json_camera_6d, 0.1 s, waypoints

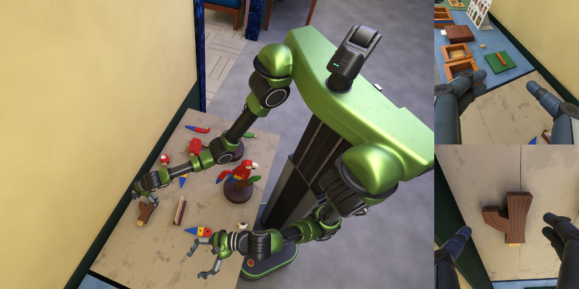R -380 302 1355, -9 70 71, 94 30 -18, 108, tips 0 -63 146, 12 62 146, -12 62 146. L -71 414 893, -76 63 14, -56 -75 35, 59, tips 0 39 145, 12 -38 147, -12 -38 147. Base. Camera 1366, 2 -58 -82
{"right": {"position": [-0.380, 0.302, 1.355], "rotation": [0.334, -0.649, 0.684, 0.939, 0.295, -0.178], "gripper": 0.108, "thumb": [0.000, -0.063, 0.146], "index": [0.012, 0.062, 0.146], "middle": [-0.012, 0.062, 0.146]}, "left": {"position": [-0.071, 0.414, 0.893], "rotation": [-0.331, -0.190, -0.924, -0.557, -0.751, 0.354], "gripper": 0.059, "thumb": [0.000, 0.039, 0.145], "index": [0.012, -0.038, 0.147], "middle": [-0.012, -0.038, 0.147]}, "base": [0.000, 0.000, 0.000]}

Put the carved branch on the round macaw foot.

{"right": {"position": [-0.381, 0.309, 1.364], "rotation": [0.326, -0.647, 0.690, 0.941, 0.291, -0.172], "gripper": 0.104, "thumb": [0.000, -0.061, 0.146], "index": [0.012, 0.059, 0.146], "middle": [-0.012, 0.059, 0.146]}, "left": {"position": [-0.071, 0.414, 0.893], "rotation": [-0.331, -0.189, -0.924, -0.557, -0.751, 0.353], "gripper": 0.059, "thumb": [0.000, 0.039, 0.145], "index": [0.012, -0.037, 0.147], "middle": [-0.012, -0.038, 0.147]}, "base": [0.000, 0.000, 0.001]}
